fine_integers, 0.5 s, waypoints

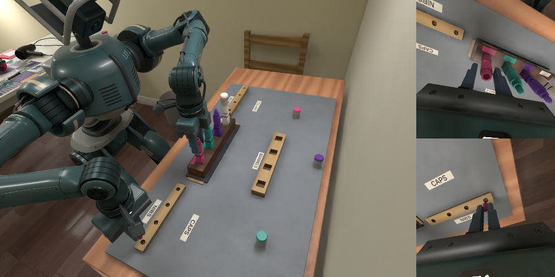R 429 -371 75, -1 0 -100, -17 -98 0, 10. L 461 -99 128, 0 1 -100, -16 99 1, 35. Base. Camera 752 -512 604, -39 63 -67, 89 43 -11
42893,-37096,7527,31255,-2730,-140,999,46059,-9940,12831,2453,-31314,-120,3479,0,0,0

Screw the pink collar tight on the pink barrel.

42867,-37061,7531,31254,-2729,-143,0,46059,-9903,12821,1900,-31360,-132,1279,-46,40,-3
